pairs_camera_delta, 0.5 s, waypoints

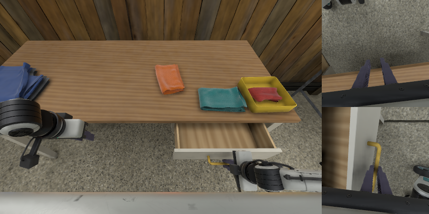R 303 264 642, -1 25 97, 1 97 -25, 12. L -283 114 519, 0 36 93, -100 1 0, 31. Base. Head 0 55. Camera 1350, 0 -58 -81

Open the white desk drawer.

R: position x=+3 y=+40 z=-29 rotation rx=-1.0 ry=+0.1 rz=+0.0 grip=-5 | L: position x=+0 y=+0 z=+0 | base forward=+0 left=+0 turn_left=+0.0
